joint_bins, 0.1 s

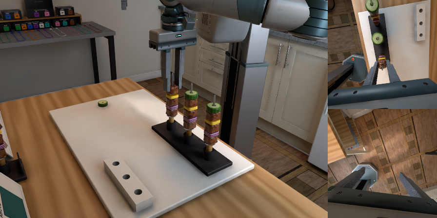R joints -19 128 24 123 -58 72 -130, 450 -368 294, 0 0 -100, -14 -99 0, 128. L joints 88 91 -79 123 -85 97 -38, 397 521 177, 0 0 -100, 94 35 0, 30. Torso joints 722. Base. Camera 591 1272 496, -20 -87 -46, -98 21 1

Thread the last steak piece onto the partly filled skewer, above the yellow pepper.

128 128 128 128 128 128 128 255 128 128 128 128 128 128 128 54 128 128 128 128
